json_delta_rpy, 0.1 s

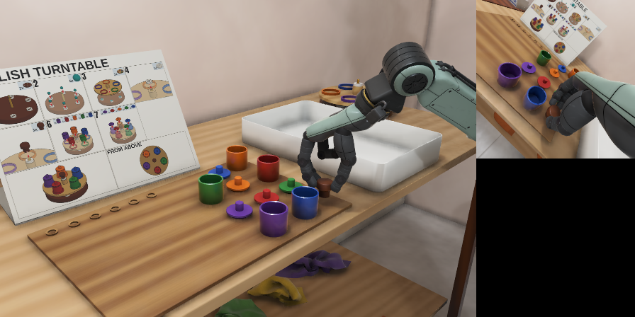R 347 358 860, 0 1 -100, 99 17 0, 25, tips 20 33 148, 31 77 149, 8 78 150, -13 49 73. Base. Camera -123 1044 1245, 67 -64 -38, -69 -72 -1

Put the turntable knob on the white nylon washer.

{"arm": {"position": {"x": 0.0, "y": 0.1, "z": 2.9}, "grip": 0.09, "middle": {"middle_x": -0.8, "middle_y": 1.0, "middle_z": 0.0}}}
